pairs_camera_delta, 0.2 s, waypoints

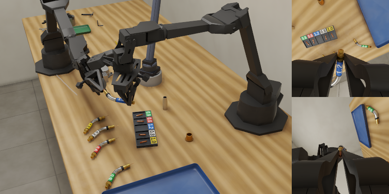R -135 -26 1152, 47 48 -74, 33 68 66, 5. L -50 11 1090, 0 82 57, -25 55 -79, 13. Camera 789, -5 -84 -53

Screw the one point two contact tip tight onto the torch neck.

R: position x=+0 y=-1 z=+0 rotation rx=+22.1 ry=+22.7 rz=-34.7 grip=-5 | L: position x=+0 y=+0 z=+0 rotation rx=-0.5 ry=-0.3 rz=-0.7 grip=-10
